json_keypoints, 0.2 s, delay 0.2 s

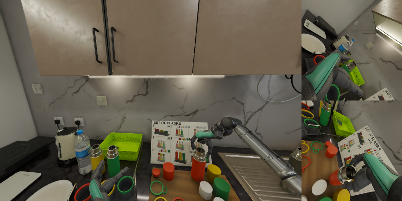R 605 -214 202, -1 0 -100, 68 74 0, 58, tips 15 10 125, 24 84 126, 7 83 125, -10 41 66, -21 39 60. L 438 201 229, 99 -17 0, -17 -99 1, 96, tips 15 12 123, 21 -106 124, 4 -106 125, -13 -107 122, -28 -104 102. Base. Head 6 11. Camera 110 9 597, 97 10 -23, 10 -100 0
{"right": {"points": [606.3, -214.5, 322.4, 578.9, -243.3, 202.6, 631.9, -185.4, 202.3], "thumb": [15.2, 10.2, 124.6], "index": [23.7, 84.2, 125.6], "middle": [6.6, 83.2, 125.3], "ring": [-9.6, 40.7, 66.2], "little": [-21.3, 39.3, 59.6]}, "left": {"points": [319.8, 221.4, 229.4, 428.2, 143.9, 229.6, 447.9, 258.2, 228.8], "thumb": [15.0, 12.0, 123.1], "index": [21.1, -105.7, 124.2], "middle": [4.0, -106.2, 125.3], "ring": [-12.6, -106.9, 121.5], "little": [-28.1, -104.4, 102.2]}, "base": [0.0, 0.0, 0.000], "head": [0.099, 0.200]}

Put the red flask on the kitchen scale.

{"right": {"points": [605.8, -214.6, 317.0, 579.8, -241.8, 197.2, 629.8, -187.2, 196.8], "thumb": [14.6, 10.8, 124.3], "index": [23.2, 82.1, 125.6], "middle": [6.3, 82.2, 125.4], "ring": [-9.5, 40.5, 66.2], "little": [-21.0, 39.2, 58.9]}, "left": {"points": [319.7, 221.2, 229.6, 428.1, 143.6, 229.9, 447.9, 257.9, 229.1], "thumb": [15.0, 11.9, 123.1], "index": [21.1, -105.6, 124.2]}, "base": [0.1, 0.0, 0.000]}
